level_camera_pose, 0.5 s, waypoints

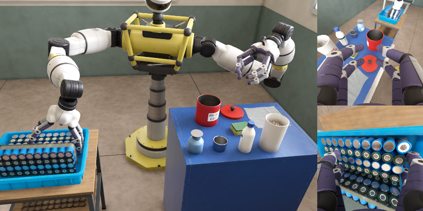R -504 936 1063, -36 93 -5, 92 37 11, 202, tips 30 -117 234, 29 127 230, -29 123 232, -29 -117 235. L 484 640 1303, -65 58 -50, -61 0 79, 42, tips 29 34 234, 29 -34 235, -29 -34 234, -29 34 235. Camera 1008, 2 55 84, 100 -3 0
R374734516464593495592537511202t500500500i500500500m500500500r500500500 L621660576435558450439500579042t500500500i500500500m500500500r500500500

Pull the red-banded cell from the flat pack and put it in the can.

R370734510457590494590543507198i500476509m500483506 L621660576435557450439500579042i500499500
